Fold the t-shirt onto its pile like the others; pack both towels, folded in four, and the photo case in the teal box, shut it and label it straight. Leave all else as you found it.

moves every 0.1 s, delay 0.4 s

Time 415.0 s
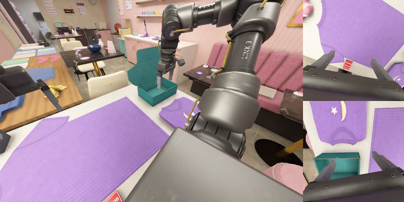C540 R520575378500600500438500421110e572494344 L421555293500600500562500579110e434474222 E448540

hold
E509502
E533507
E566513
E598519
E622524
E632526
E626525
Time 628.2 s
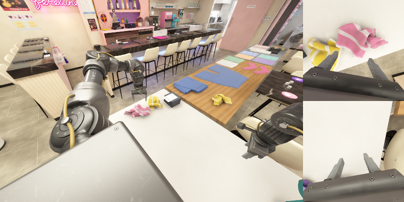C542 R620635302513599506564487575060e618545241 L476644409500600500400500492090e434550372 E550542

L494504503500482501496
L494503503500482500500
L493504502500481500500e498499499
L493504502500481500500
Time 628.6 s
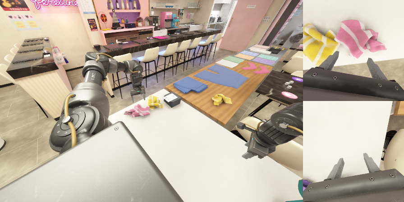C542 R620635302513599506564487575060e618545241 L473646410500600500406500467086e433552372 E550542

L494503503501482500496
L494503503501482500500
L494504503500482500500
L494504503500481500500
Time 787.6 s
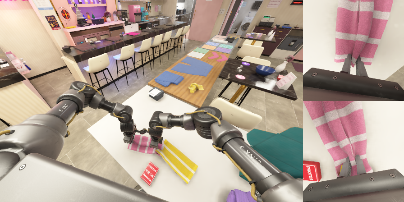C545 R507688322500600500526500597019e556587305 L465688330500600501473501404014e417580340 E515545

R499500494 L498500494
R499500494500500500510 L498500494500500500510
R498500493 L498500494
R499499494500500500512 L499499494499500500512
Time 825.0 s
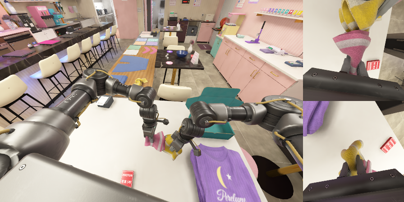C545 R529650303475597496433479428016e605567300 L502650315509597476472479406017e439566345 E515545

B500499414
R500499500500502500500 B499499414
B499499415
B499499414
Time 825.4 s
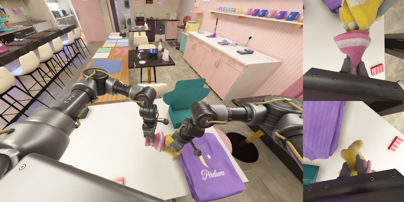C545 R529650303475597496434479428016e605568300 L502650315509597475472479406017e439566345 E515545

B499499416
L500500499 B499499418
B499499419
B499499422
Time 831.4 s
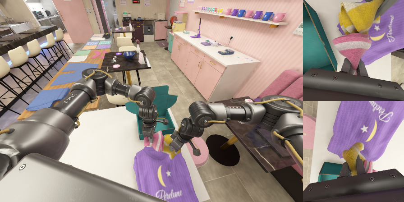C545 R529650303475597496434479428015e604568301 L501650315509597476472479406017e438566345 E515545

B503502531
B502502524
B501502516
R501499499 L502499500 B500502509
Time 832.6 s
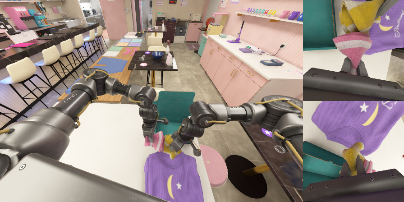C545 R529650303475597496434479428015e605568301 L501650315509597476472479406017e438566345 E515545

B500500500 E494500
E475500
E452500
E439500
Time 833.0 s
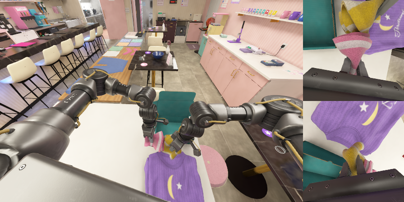C545 R529650303475597496434479428015e605568301 L501650315509597476472479406017e438566345 E515545

E449500
hold
hold
hold
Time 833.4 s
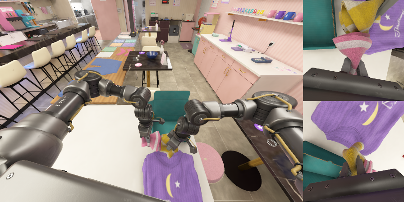C545 R523650305475597494440479423015e599568309 L494650315511597477480479404017e429566339 E510545

hold
hold
hold
R501499502 L501499501500498500500
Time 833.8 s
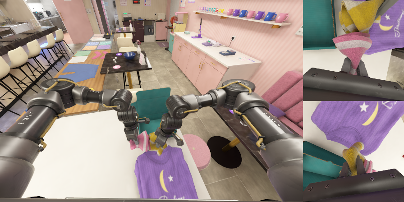C545 R509650308476597490454479414015e583568325 L479650313515597479497479402017e410566326 E500545

R504498514502495500500 L505498510502495500500
R508496529503491500500 L511496520503491501500
R511495537504488500500 L514495526504488501500
R512496538504488500500 L515496528505487501500
R512497538505489500500 L514497527505487501500
R511498537505489500500 L513498527505487500500
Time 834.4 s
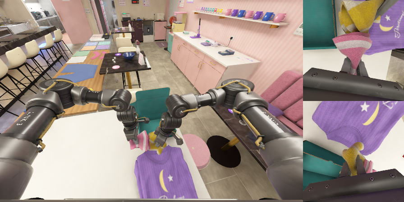C545 R509650310477597490456480412015e583567326 L479650314516597480499480402017e410566325 E500545

R511499538505488500500e503490500 L513499527505487500500
R511500538505488500500e501490500 L514501526504488500500
R511501538504489500500e497492501 L514502527504488500500
R512502538504489500500e495493502 L515502527504488499500
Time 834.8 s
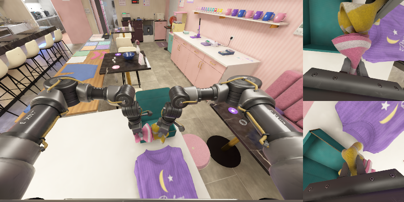C545 R514648325478597491470485406015e586563325 L485648324517598488515486402017e415564326 E500545

R512505537505488500500 L514504526505487499500
R510504536505489500500 L513504525505488499500
R507503523503493499500 L508503517503492499500
R503501509
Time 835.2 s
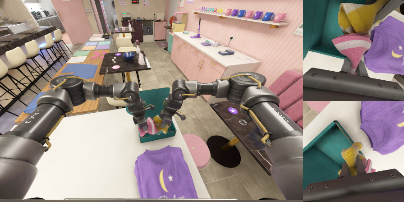C545 R519649340479598493484490402015e587560326 L491649335518598496531491405017e421565327 E500545

R500500500501498500500
hold
hold
R500500500
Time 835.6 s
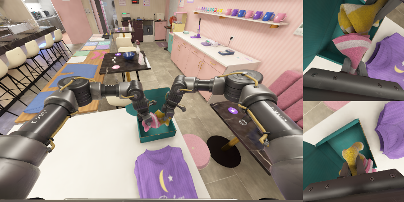C545 R523650353480598495497494400015e584559326 L496650344519598504544495410017e425566328 E500545

hold
hold
R499500500
hold
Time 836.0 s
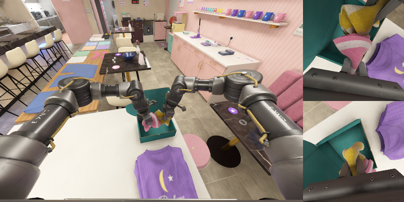C545 R523650354480598496498495400015e584559326 L496650345520598504544495410017e425566328 E500545

hold
hold
R499511503 L499511503
R499522506 L499522506
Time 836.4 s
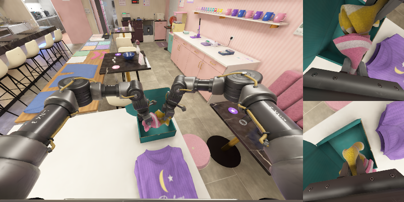C545 R523650354480598496497495400015e584559326 L496650345520598504544495410017e425566328 E500545

R499528506 L498528507
R499526507 L499526507
R499525504 L499525503e504513498
R499524501 L500524501
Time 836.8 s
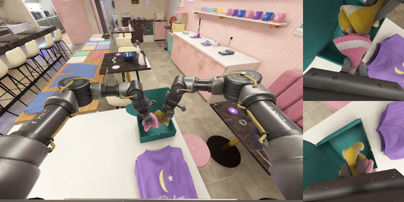C545 R522651355480598496498495400015e583559327 L496651345520598504544495410017e425567328 E500545

R500523499 L500523500
R500522499 L500522500
R500521500500499500500 L500521500500499500500
R500521500499499499500 L499521500
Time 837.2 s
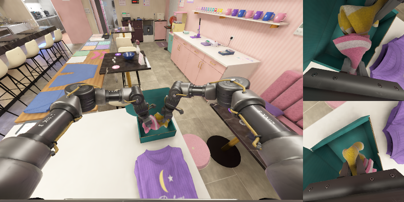C545 R522662357480598495498495400015e580567326 L495662347520598504544495410017e427573327 E500545

R500520500e489510499 L500521499499499499500
R500520499499499500500e489510499 L500519499499499499500
R500518498499499500500 L500518499498499500500
R500518498498499500500 L501518499
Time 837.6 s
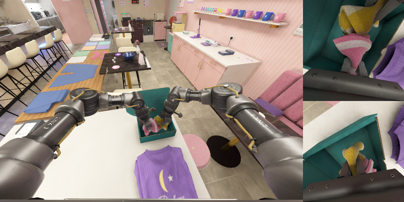C545 R522671357480598495498495400015e577573326 L495671347520598504544495410017e429579326 E500545

R501518498498499499500 L501517498498500499500
R501515499 L500515498
R500509499 L499509499499499499500
R499505498499499500500 L500505499499499500500
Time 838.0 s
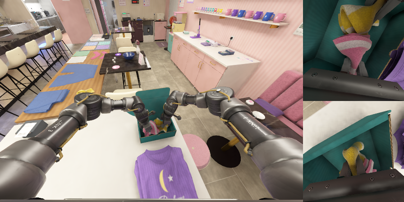C545 R522680357481598493498493400015e573578325 L495680347520598502544493411017e431584324 E500545

hold
R500503499
hold
L500501500
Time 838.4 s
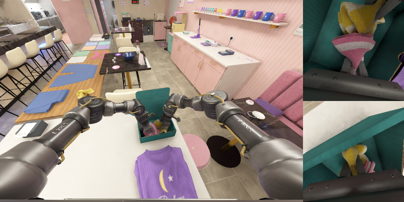C545 R522685356481598492498491400015e570582324 L495685347521598500544491411017e432588323 E500545

R500503500500499500500 L499501501500499500500
R500503501501500500510 L499501503501500500510
R500503502501501500503 L499502504
R500503503501500501512 L498502504501500501500
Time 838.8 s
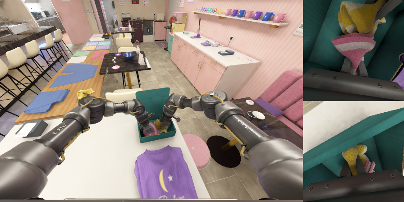C545 R522685357481598491498491400015e569582324 L495685347521598500544490411017e433588323 E500545

R499502503501500501500 L498501505501499501500
R500501503502500500511 L499500504502499501509
R500501503 L498500504
R500501503501500500510 L498501503501500500509
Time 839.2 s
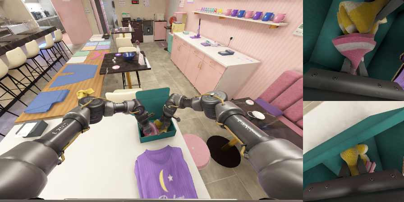C545 R522685357481598492497492400021e569582325 L495686348521598500543491410017e432588323 E500545

R499501503501500501500 L498501504501500500500
R499501502502500501509 L499501504502500500510
R500500503 L499500504
R500500503502500500509 L499500503502500500509
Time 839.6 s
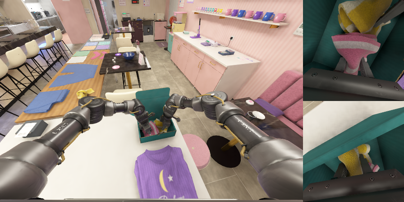C545 R522686358481598494497493400036e570582324 L494686349520598502544493410036e433588323 E500545

R500501503 L498500504
R500501503501500500509 L498501504501500501509
R500501503501501501500 L498501505501500501500
R500501503502500501509 L499501504502500501509
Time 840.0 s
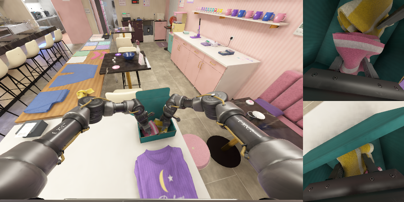C545 R522686359480598496497495400055e570583324 L494686350520598504544495410055e432588323 E500545

R500501503502500500500 L499501504
L499501502
hold
R500501501
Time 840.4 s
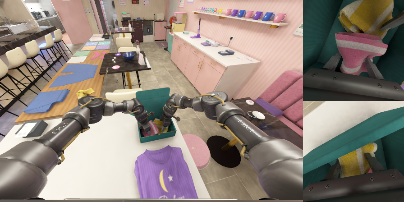C545 R522686360480598497497496400073e570583324 L493686352519598506544496410073e432588323 E500545

L500501501501500500500
hold
hold
R500494501 L500494501
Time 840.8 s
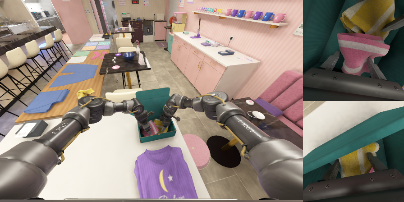C545 R522686361480598499497498400082e570583324 L493686353519598507544498410082e432588323 E500545

R500488501 L500488501e497489504
R500481501 L500481501
R500478500 L500478500
R500474500 L500474499
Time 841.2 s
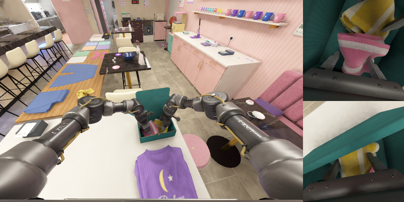C545 R522686361480598498497498400082e570583324 L493686353519598507544498410082e432588323 E500545

R501471500 L500471499
R504467499 L498467498
R506463499e516472502 L495463497
R508458498e519469501 L493458495
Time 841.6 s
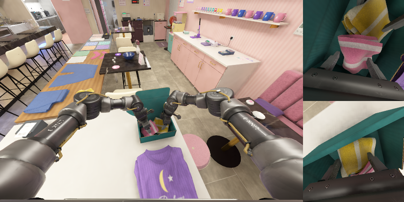C545 R522678361480598499497498400082e573578325 L492678353519598508544499410082e430583324 E500545

R509457498e518470500 L492457494
R507471498500500500500e513481500 L495471495
R502487499e505489499 L498487498
Re500500500
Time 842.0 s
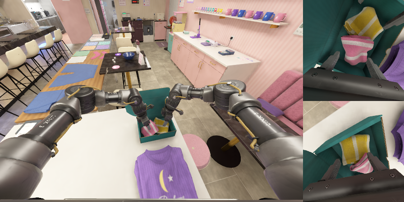C545 R524665361480598499497499400082e579570326 L491664352519598508544499410082e426575326 E500545

hold
L500502500
R500500500
hold
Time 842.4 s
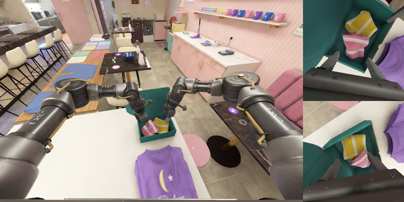C545 R526654360480598499497499400082e584561327 L489654351519598508544499410082e421568328 E500545

hold
R506497500500499499496 L483500489500504501503
R513493501500498498492 L467500477500509502504e466495494
R516490501501497498500 L456500470500512502500e459492492
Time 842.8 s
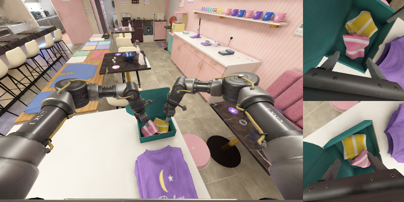C545 R526655360480598499497499400082e584561326 L490654351519598508544498410082e422568327 E500545

R514490500501497498489 L456500469500513502504e460494490
R515491499501497498500 L457500469500513503500
R515492500500497498496 L458500470500513503500
R514493501500497498500 L458500470500514503500
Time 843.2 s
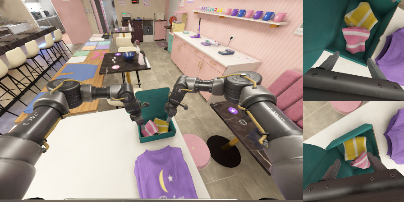C545 R529653360481598499499499400074e585560326 L481655345518598507537500407086e415567326 E500545

R513493501500497498497 L458501470500514503500
R512492500500498498500 L457501470501515503500
R512492499500498498497 L456502469501515503504
R512493500500498498500 L454502469501516503500e462497475
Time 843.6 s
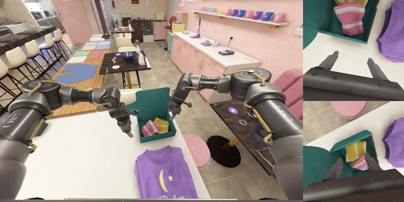C545 R535649361484599499503500400066e589556325 L464654333515599504520501402088e399565322 E500545

R512494500501498498497 L453503469501516503505e462496472
R511494501501498498500 L452504470501516504500e462497470
R511494500500497499497 L451506469500517504500e463500466
R510494500500497499500 L451507469500517504500e462501462
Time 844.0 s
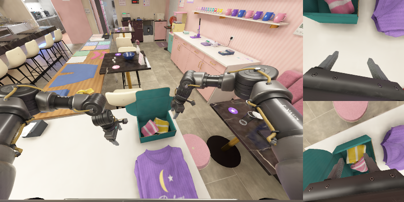C545 R540646361487599499506500400060e591553325 L447655321512599503499503400088e384564314 E500545

R511494500500498498497 L450507469500517504500e463501458
R510494500500498498500 L452508470500518503500e466501455
R510494500 L454508469500518503503e469499454
R509494500500498499500 L456509468500518503500
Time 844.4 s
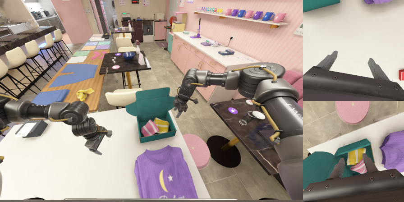C545 R544644361489599499510500400054e594551324 L427657309508600502475504403093e368564302 E500545

R509495500500498499495 L460509468500518503504
R508495500500498499500 L464509468500518503500
R508496500500499498500 L467509467500518502500
R507496501 L472509467500517502500
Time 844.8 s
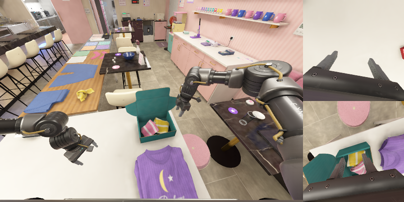C545 R548642361491600499512500401051e596549323 L408660297504600501452502412093e354563284 E500545

R507496501501499499497 L477509466500517501500
R506497500 L483509464500517501500
R506497500500498499500e502495499 L487508462500517500500
R505497500e499494500 L491509457500517500500
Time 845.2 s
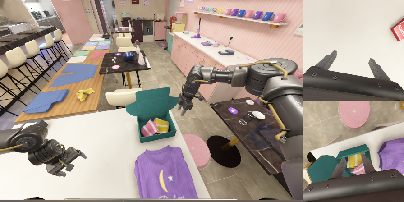C545 R551640361493600499515500401046e597547322 L393664284501600500432501427097e345563264 E500545

R504497500e501494499 L493510453500516500500
R504498500 L495511449500516500500
R504498500500499499497 L498511447500516500503
R504498500 L502510445500516500500e499489478
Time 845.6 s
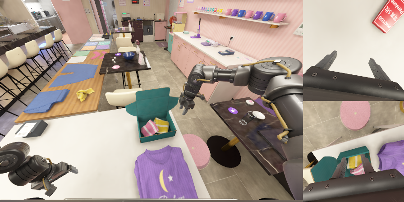C545 R554639361494600499516500401043e598546322 L386668269500600500417500444097e341562248 E500545

R503498500 L504510448500515500500e499492490
R502499500 L502506465500510500500e499496497
hold
hold
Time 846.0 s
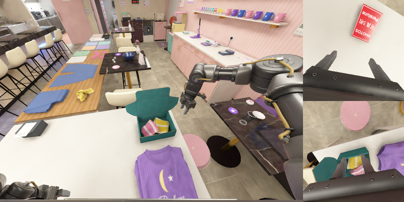C545 R555638361495600499518500402041e598544322 L385672249500600500407500464100e340559234 E500545

L501500502
hold
hold
hold
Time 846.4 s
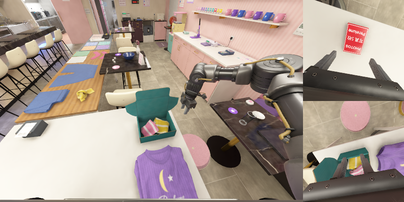C545 R556637361495600499518500402040e599544322 L386674237499600500403499475100e340557231 E500545

hold
L504508487500502500500
L508516476500503500497
L508519474500503500500
L505519480e503525508
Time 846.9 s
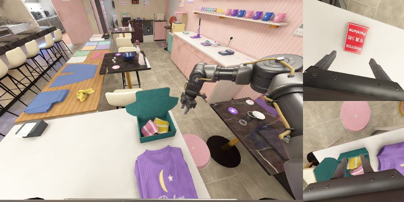C545 R556637361495600499518500402040e599544322 L386674237500600500403500475100e340557231 E500545

L503518488
L502517493
L501516498
L501515498
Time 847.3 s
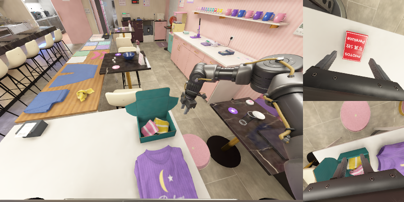C545 R556638361495600499518500402040e599544322 L388679230500600500402500478097e340564235 E500545

L500510499
hold
hold
hold
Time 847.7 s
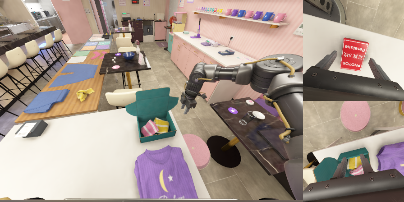C545 R556637361495600499518500402040e599543322 L389686227500600500402500478097e341572237 E500545

L501499500500501500497
hold
L500500500
L500500500500500500497
hold
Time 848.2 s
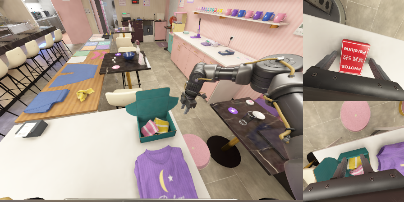C545 R556637361495600499518500402040e599543322 L389689226500600500402500478097e342574238 E500545

L500500500500500500497
hold
L500500500500500500497
hold
